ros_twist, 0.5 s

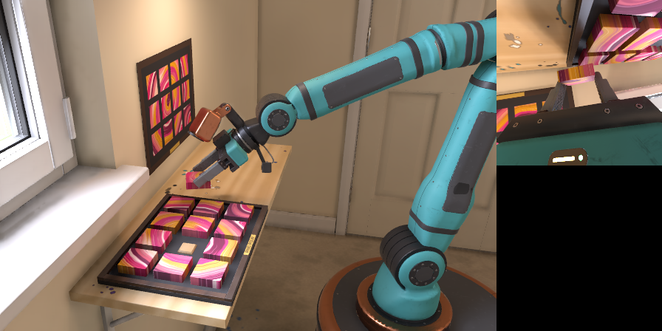R 618 72 918, 78 11 -62, -15 99 0, 54. Camera 495 991 1372, 1 -91 -42, -100 -1 0

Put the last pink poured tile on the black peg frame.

twist: {linear: {x: 0.002, y: 0.109, z: -0.002}, angular: {x: 0.00, y: 0.01, z: 0.68}}
gripper: {position: 0.044}
